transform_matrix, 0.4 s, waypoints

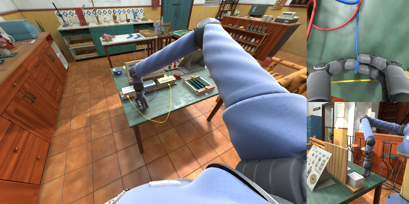R 751 -67 1, -3 -1 -100, -84 -54 3, 2, tips 0 -14 156, 15 10 159, -15 11 159. Base. Camera 136 -23 706, 67 -17 -72, -24 -97 0
matrix: 0.535 -0.844 -0.028 0.751 -0.845 -0.535 -0.015 -0.067 -0.002 0.031 -1.000 0.001; gripper: 0.002; thumb: 0.000 -0.014 0.156; index: 0.015 0.010 0.159; middle: -0.015 0.011 0.159
base: 0.000 0.000 0.000

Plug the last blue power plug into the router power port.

matrix: 0.535 -0.844 -0.028 0.751 -0.845 -0.535 -0.014 -0.068 -0.003 0.031 -1.000 0.007; gripper: 0.000; thumb: 0.000 0.003 0.146; index: 0.015 -0.005 0.150; middle: -0.015 -0.005 0.150
